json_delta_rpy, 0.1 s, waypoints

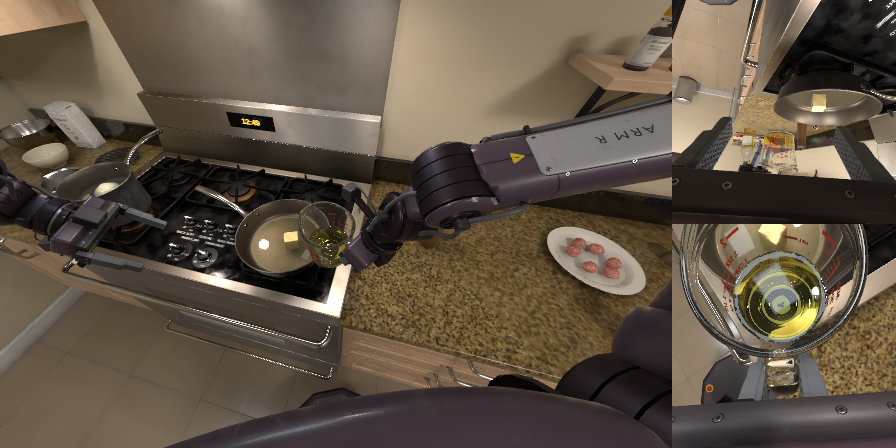R 400 -92 1123, 34 27 -90, 62 -78 0, 23. L 487 327 1148, -8 -76 -64, 99 -10 0, 100. Base. Head -10 49. Camera 133 -13 1544, 65 -12 -75, -17 -98 0

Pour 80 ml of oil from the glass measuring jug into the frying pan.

{"right": {"position": {"x": 5.5, "y": -42.7, "z": 3.9}, "rotation": {"roll": 0.2, "pitch": -1.0, "yaw": 12.0}, "grip": 0.00}, "left": {"position": {"x": 0.4, "y": 0.4, "z": -1.1}, "rotation": {"roll": -0.2, "pitch": 0.0, "yaw": -0.7}}, "base": {"forward": 0.1, "left": -0.5, "turn_left": 0.0}, "head": {"pan": -0.2, "tilt": 0.0}}
